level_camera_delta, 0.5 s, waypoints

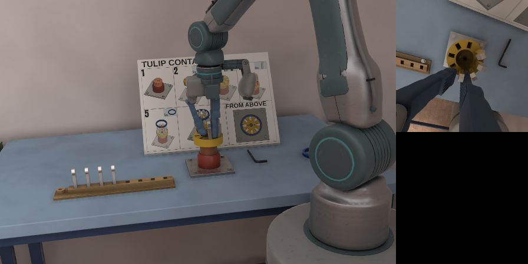R 20 375 1122, 0 100 1, 99 0 14, 14. Camera 491, -1 32 95, 100 4 0

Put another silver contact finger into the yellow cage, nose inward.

R496456498502507502504
